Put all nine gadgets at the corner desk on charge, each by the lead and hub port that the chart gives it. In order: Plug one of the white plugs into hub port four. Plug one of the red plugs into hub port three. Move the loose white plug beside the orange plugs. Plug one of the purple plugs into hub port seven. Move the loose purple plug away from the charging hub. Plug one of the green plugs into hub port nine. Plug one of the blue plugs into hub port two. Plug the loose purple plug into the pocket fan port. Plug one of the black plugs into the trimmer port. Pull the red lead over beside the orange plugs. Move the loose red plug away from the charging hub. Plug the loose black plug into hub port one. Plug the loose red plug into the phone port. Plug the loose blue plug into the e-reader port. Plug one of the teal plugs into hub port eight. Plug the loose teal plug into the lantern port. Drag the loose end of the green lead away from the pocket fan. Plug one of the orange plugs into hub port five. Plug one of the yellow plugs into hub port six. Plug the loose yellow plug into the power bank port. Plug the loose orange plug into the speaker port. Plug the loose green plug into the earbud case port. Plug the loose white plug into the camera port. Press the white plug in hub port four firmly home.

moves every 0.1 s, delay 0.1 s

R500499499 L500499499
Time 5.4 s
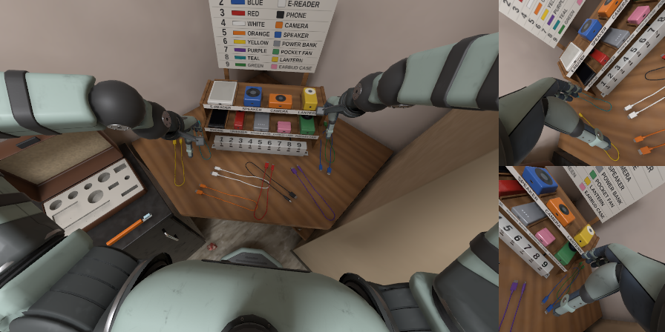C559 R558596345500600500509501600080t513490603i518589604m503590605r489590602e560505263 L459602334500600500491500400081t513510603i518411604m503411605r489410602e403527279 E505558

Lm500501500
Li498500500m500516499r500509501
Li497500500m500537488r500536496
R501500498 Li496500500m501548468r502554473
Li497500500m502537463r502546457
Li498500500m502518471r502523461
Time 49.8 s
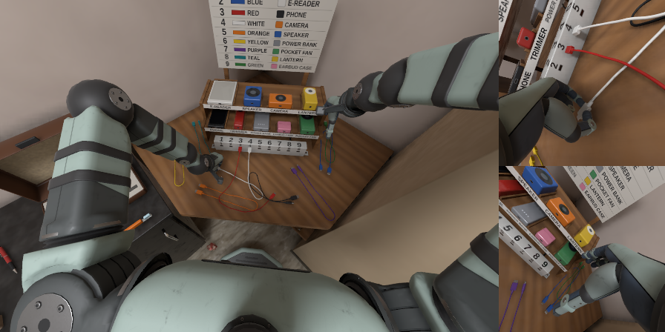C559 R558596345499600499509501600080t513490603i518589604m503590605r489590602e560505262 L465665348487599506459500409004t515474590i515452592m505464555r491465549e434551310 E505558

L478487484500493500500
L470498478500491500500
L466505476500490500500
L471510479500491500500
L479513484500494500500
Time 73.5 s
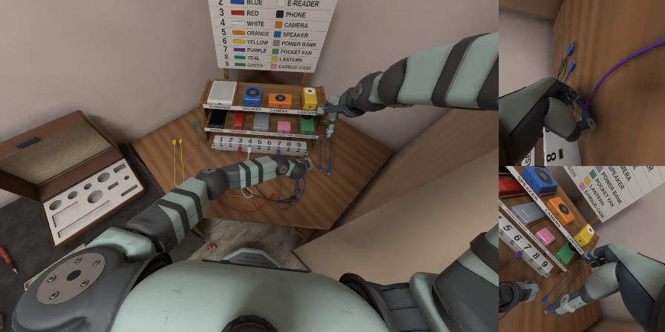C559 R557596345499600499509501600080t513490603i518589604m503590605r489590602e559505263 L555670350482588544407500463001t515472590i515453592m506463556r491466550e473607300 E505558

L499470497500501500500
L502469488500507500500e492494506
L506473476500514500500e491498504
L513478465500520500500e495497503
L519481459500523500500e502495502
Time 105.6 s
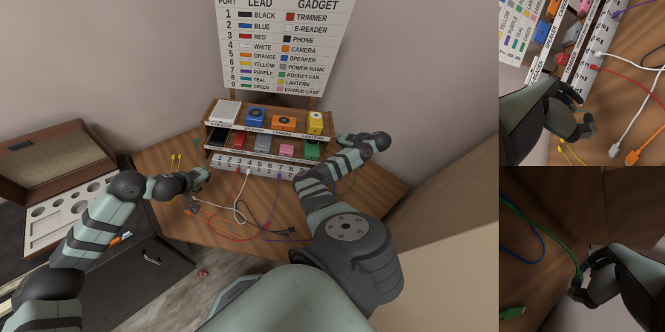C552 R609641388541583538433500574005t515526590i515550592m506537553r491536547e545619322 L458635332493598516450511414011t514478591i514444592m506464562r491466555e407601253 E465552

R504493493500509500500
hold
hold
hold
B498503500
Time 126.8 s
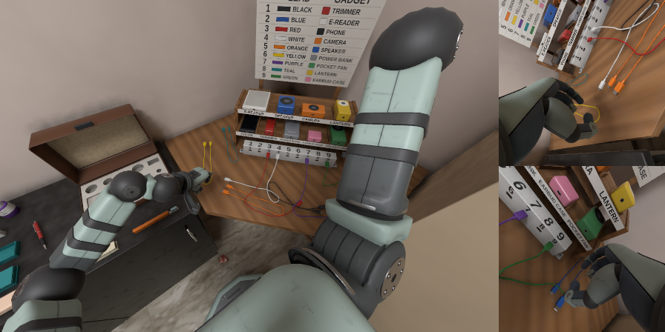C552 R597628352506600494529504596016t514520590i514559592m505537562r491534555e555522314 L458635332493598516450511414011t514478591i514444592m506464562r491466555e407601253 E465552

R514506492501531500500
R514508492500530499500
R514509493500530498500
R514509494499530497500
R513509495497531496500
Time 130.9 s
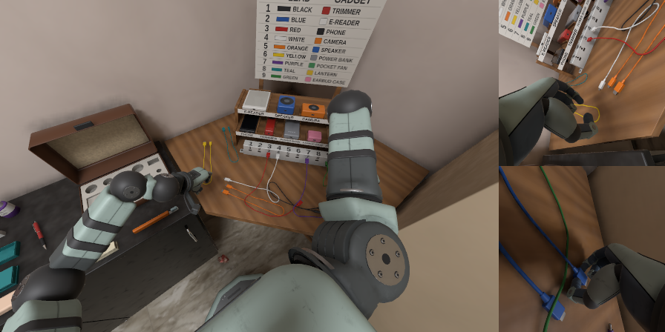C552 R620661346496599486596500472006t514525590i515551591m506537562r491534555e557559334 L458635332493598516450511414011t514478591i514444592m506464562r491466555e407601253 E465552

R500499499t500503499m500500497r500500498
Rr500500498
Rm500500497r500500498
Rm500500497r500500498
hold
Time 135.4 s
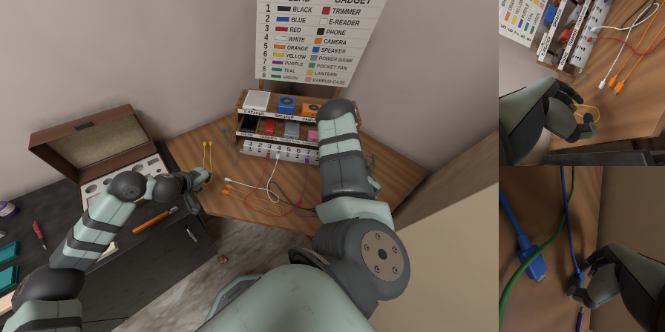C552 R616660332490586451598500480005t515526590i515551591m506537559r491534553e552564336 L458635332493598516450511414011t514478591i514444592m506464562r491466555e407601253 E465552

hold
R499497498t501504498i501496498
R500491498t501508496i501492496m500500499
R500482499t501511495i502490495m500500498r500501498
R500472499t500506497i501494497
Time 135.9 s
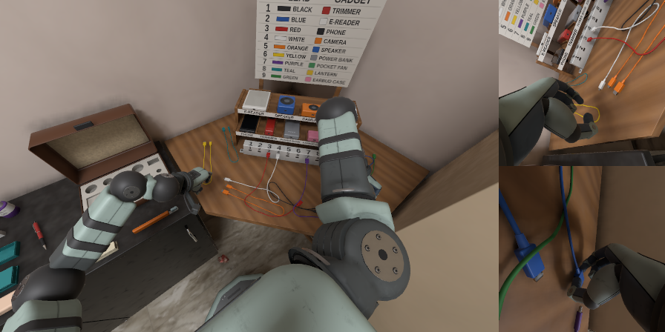C552 R616659332490586451598500480005t515526590i515550591m506537557r491535551e552563335 L458635332493598516450511414011t514478591i514444592m506464562r491466555e407601253 E465552

R495472500500496500500m500500498e485482498
R487480503500489500500t501506498m500500498r500501498
R478488506500482500500
R472491507500478500500
R469492508500475500500m500501499r500500499
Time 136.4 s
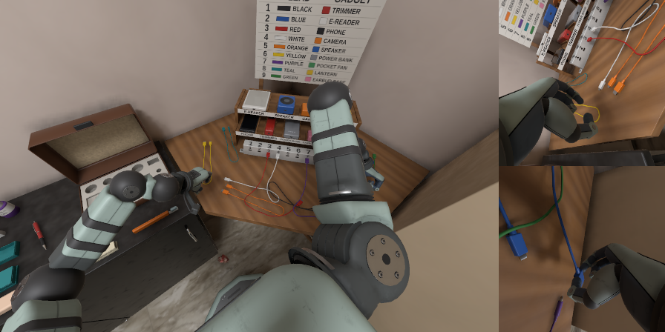C552 R611648334497587450600500495005t515526590i515550591m506537554r491536548e542553334 L458635332493598516450511414011t514478591i514444592m506464562r491466555e407601253 E465552

R469494508500475500500
R468496508500475500500t500507497i501493497
R468497508500475500500
R468498508500474500500
R468498508500474500500
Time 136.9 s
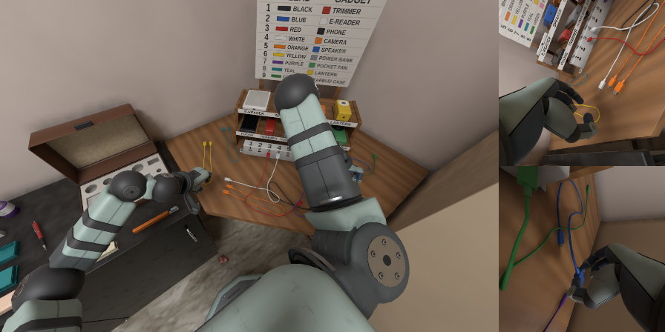C552 R596645338520586454592500540006t515526590i515550591m506538553r491536547e522548330 L459635332493598516450511414011t514478591i514444592m506464562r491466555e407601253 E465552

R468498508500475500500
R468498508500475500500
R468498508500475500500
R468497508500475500500
R469498508500475500500
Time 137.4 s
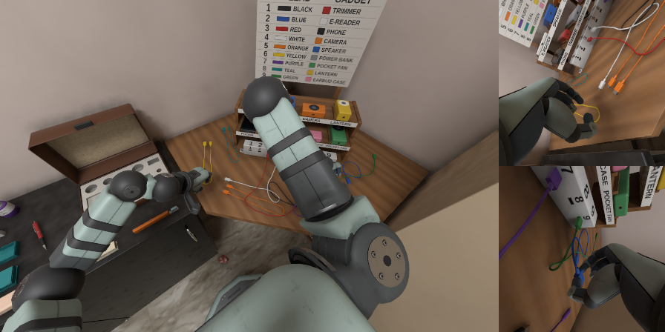C552 R580645344539586468564500577006t514526590i515550591m506538553r491536547e507546322 L459635332493598516450511414011t514478591i514444592m506464562r491466555e407601253 E465552

R469498507500474500500
R469498507500474500500
R469498507500475501500
R470498508500475501500
R470498508500475500500e489499490
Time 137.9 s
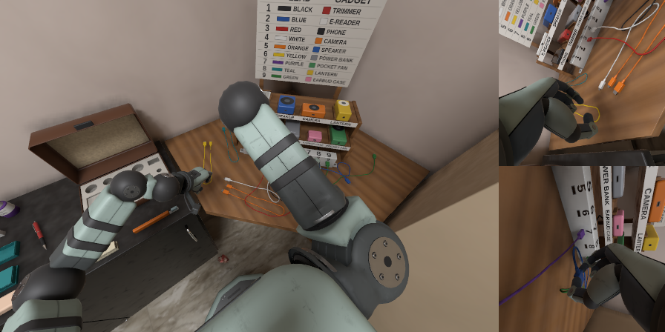C552 R564644349549586489522500598006t514526590i515550591m506538553r491536547e498545315 L459635332493598516450511414011t514478591i514444592m506464562r491466555e408601253 E465552

R470498508500475500500
R470498508500474500500
R471498508501474500500
R472498508500475500500
R472498508500475500500
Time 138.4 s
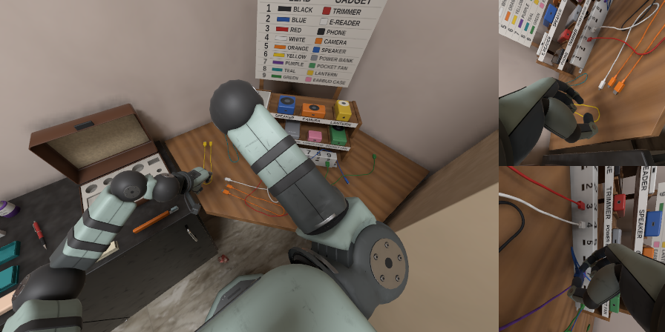C552 R548643355549586512475500597006t514526590i515550591m506538553r491536547e496543312 L459635332493598516450511414011t514478591i514444592m506464562r491466555e408601253 E465552

R471498508500475500500t501508497i502492496
R471498509500474500500t501510496i502490495
R472498509500474500500t501508497i502492496
R473498509500474500500t501510496i501490495
R472498509499474500500t501509497i501491496m500500499
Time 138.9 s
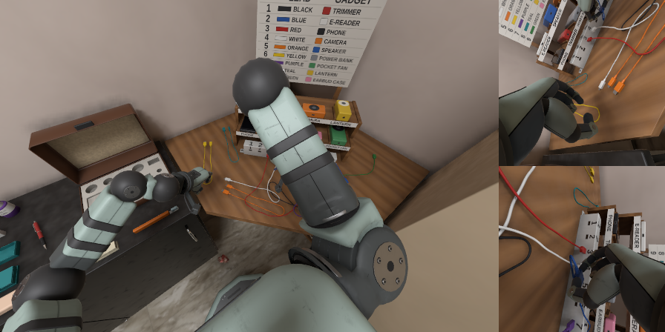C552 R532643360538587533435500576006t514526590i516550592m506538553r491536547e507536316 L459635332493598516450511414011t514478591i514444592m506464562r491466555e408601253 E465552

R471498510500474500500t501510496i501490495
R471498510500474500500t501508497i501493496
R472499510500474500500
R472500511500474500500
R471503514500479500500
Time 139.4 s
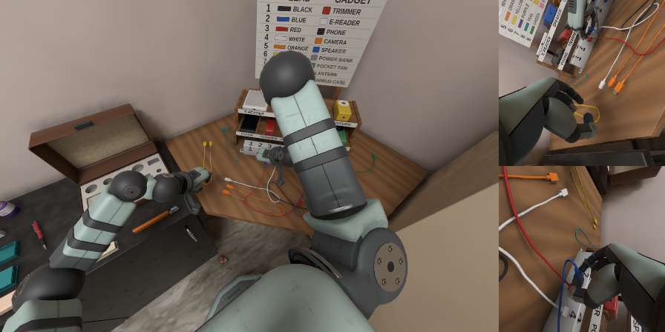C552 R516642367519587546408500538006t514525591i515550592m506538552r491536547e517536322 L459635332493598516450511414011t514478591i514444592m506464562r491466555e407601253 E465552

R470507517500489500500
R476507513
R488503505
R498499500
hold
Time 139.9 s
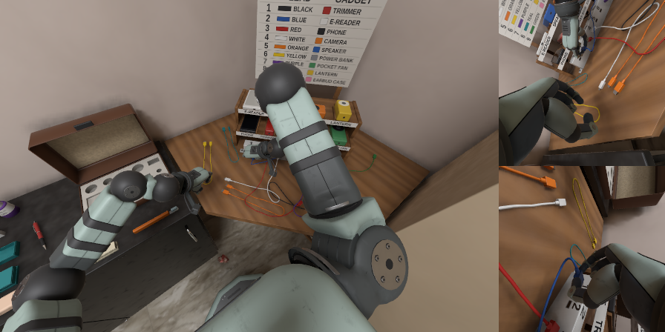C552 R504645374510587549402500520006t514526591i515550592m506538552r491536547e515541323 L459635332493598516450511414011t514478591i514444592m506464562r491466555e408601253 E465551

hold
hold
hold
R496495490495498502500
R493490481490497505500
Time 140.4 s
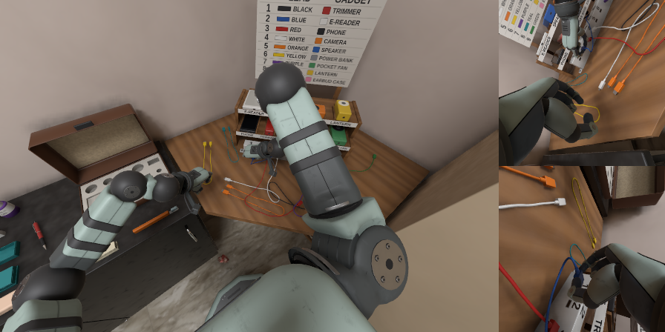C552 R504645374510587549402500520006t514526591i515550592m506538552r491536547e514541323 L459635332493598516450511414011t514478591i514444592m506464562r491466555e407601253 E465552

R490488475488495507500
R487487473486494507500
R486486474487493507500
R486485474488493508500
R486484474488492508500
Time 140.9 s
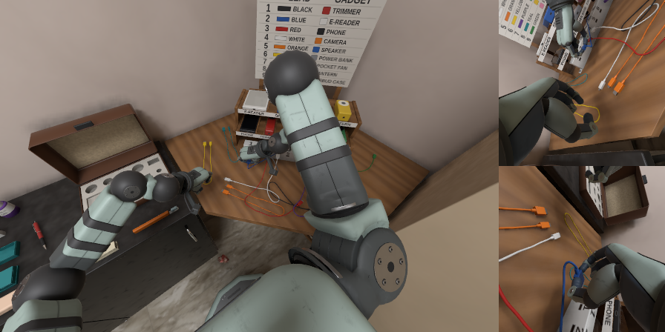C552 R498639362496595530401492512006t514525591i515550592m506538552r491536547e518536322 L459635332493598516450511414011t514478591i514444592m506464562r491466555e407601253 E465552

R486482475489491507500
R487480475491491507500
R488479475491491508500
R490479476492490508500
R491479477493490507500e513494498
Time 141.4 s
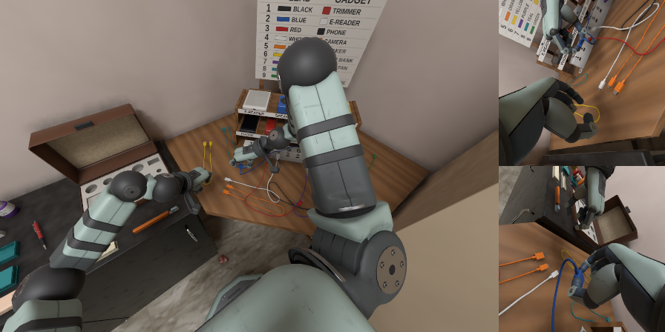C552 R490630348480597509402480499006t514525591i515550592m506538552r491536547e524531320 L459635332493598516450511414011t514478591i514444592m506464562r491466555e408601253 E465552

R491478477493490507500e518492498
R492477476494489508500e518493498
R493476476495489508500e521493499
R494476477495489508500e521494498
R496475477495488508500e520495498
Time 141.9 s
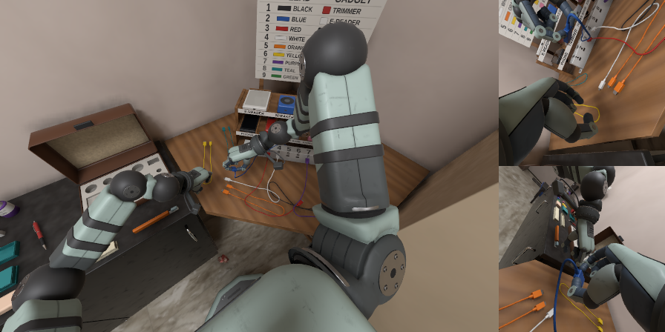C552 R486618336466594493408465483006t514525591i515550592m506538552r491536547e532526319 L459635332493598516450511414011t514478591i514444592m506464562r491466555e407600253 E465552

R497477479496488507500e521496498
R498485486498493504500e516498499
hold
R500499498
hold
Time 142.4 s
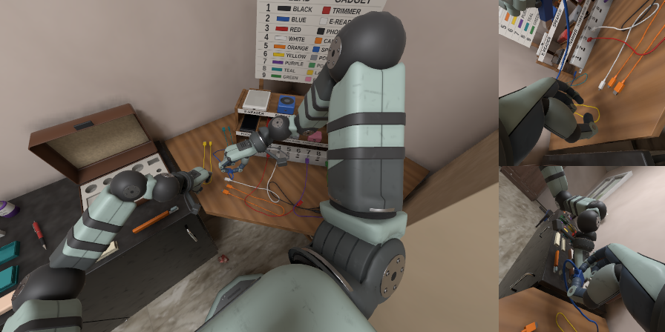C552 R484609328459590483415456472006t514525591i515550592m506538552r491536547e541524317 L459635332493598516450511414011t514478591i514444592m506464562r491466555e407601253 E465552

hold
hold
hold
hold
hold
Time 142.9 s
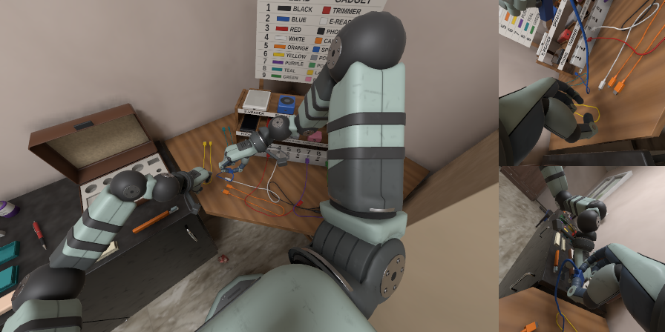C552 R484609328459590483415456472006t514525591i515550592m506538552r491536547e541524317 L459635332493598516450511414011t514478591i514444592m506464562r491466555e407600253 E465552

hold
hold
hold
hold
hold
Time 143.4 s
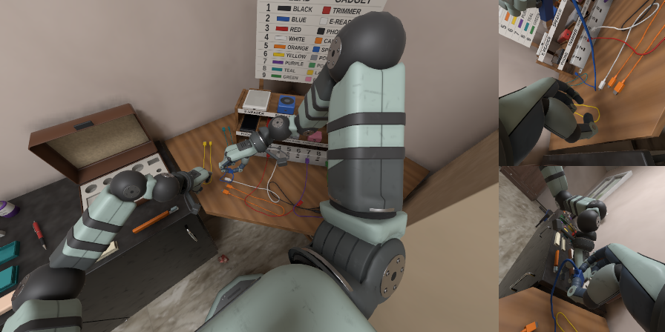C552 R484609328459590483415456472006t514525591i515550592m506538552r491536547e541524317 L459635332493598516450511414011t514478591i514444592m506464562r491466555e407600253 E465552

hold
hold
R494490507503504504500
R487481515506509508500
R484474523508512511500
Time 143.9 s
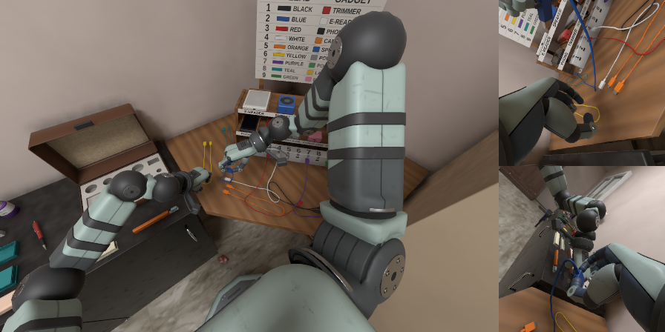C552 R483608329457589485415454473006t514525591i515550592m506538552r491536547e541523317 L459635332493598516450511414011t514478591i514444592m506464562r491466555e407600253 E465552

R483471527509514512500
R483469529509515513500
R485468528509515513500
R489466527508514513500
R491464526508514513500
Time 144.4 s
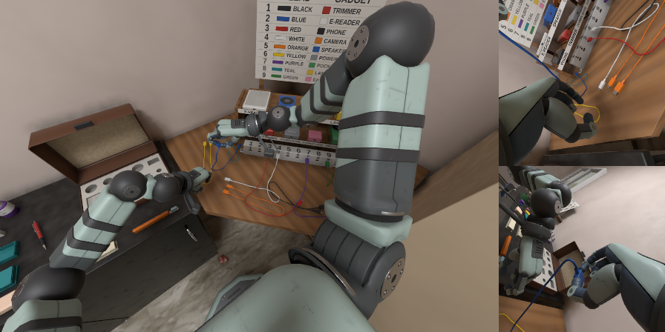C552 R474592344438578510421440486006t514525591i515550592m506538552r491536547e546521314 L459635332493598516450511414011t514478591i514444592m506464562r491466555e407600253 E465552

R494462525507514513500
R496461524507514513500
R498461522507514513500
R500460521507513513500
R501458518507511512500
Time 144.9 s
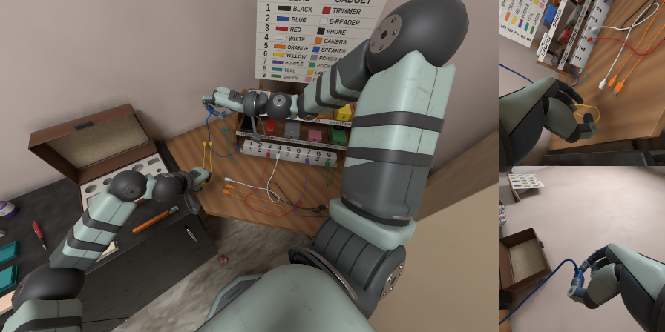C552 R471572359428559536435424496006t514525591i515550592m506538552r491536547e552519311 L459635332493598516450511414011t514478591i514444592m506464562r491466555e407600253 E465552

R500458515508508510500
R492460504512500503500
R485466494514493496500
R487479492510493495500
hold
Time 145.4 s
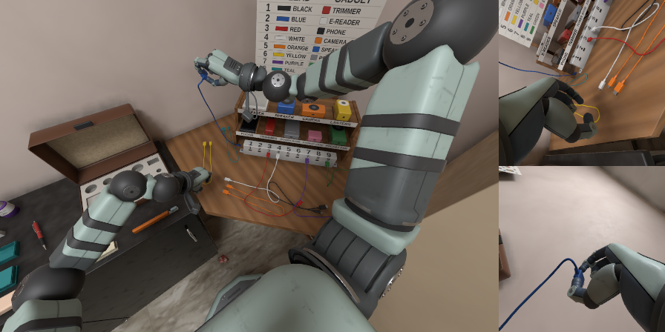C552 R468551365425543550443419485006t514525591i515550592m506538552r491536547e552515307 L459635332493598516450511414011t514478591i514444592m506464562r491466555e407600253 E465551

hold
hold
hold
hold
hold
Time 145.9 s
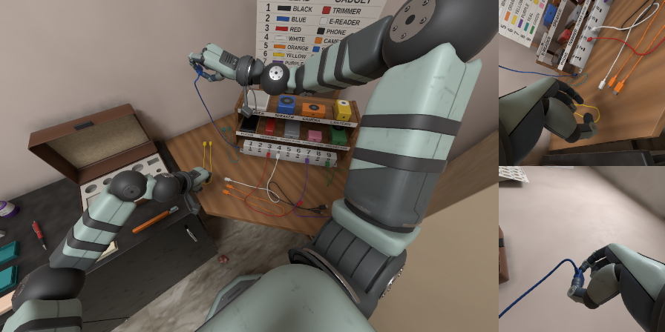C552 R467550365424543549442421481006t514525591i515550592m506538552r491536547e551515306 L459635332493598516450511414011t514478591i514444592m506464562r491466555e407600253 E465552

hold
hold
hold
hold
hold
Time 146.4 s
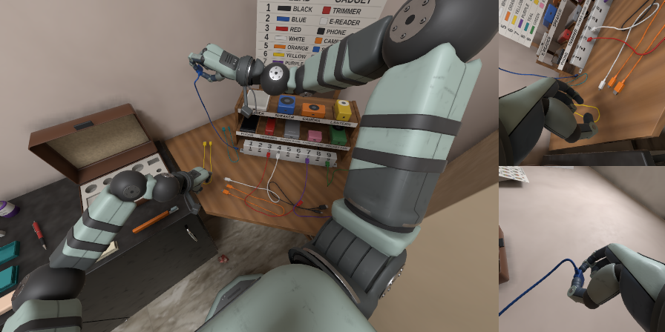C552 R467550365424543549442421481006t514525591i515550592m506538552r491536547e551515306 L459635332493598516450511414011t514478591i514444592m506464562r491466555e407600253 E465552

hold
hold
hold
hold
R495498490501497499500 L484488492504490495500
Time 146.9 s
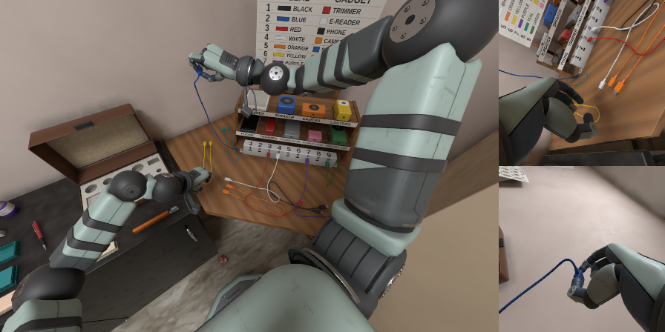C552 R467550365424543549442421481006t514525591i515550592m506538552r491536547e552515306 L459635332493598516450511414011t514478591i514444592m506464562r491466555e407600253 E465552

R490496481503493497500 L467476485507480490500
R484496475504491496500 L456473480509476488500
R482497473504490496500 L453475479508476488500e470496462
R483499473504489496500 L452475480508476489500e470487461
R485499474504488496500 L454472482508476489500e474483464
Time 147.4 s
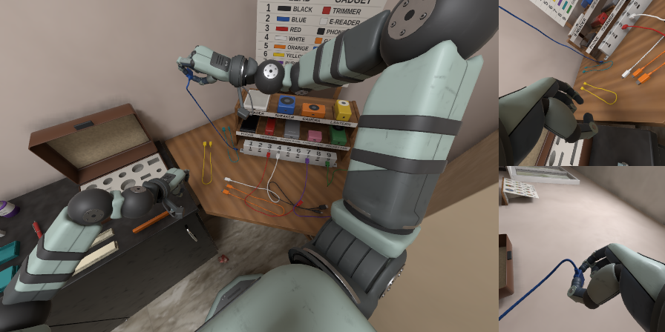C552 R461549356421545542441425470006t514525591i515550592m506538552r491536547e549513305 L443625326501596527482526405011t514478591i514444592m506464562r491466555e396601240 E465552

R486498474504488496500 L457469483508476488500e478478468
R487497473505488496500 L462468485508478489500e484476475
R488496472506488496500 L477479490505486493500e491484486
R489496472506488497500e498500501 L493492495
R492497477504490498500e502501502 L500499499
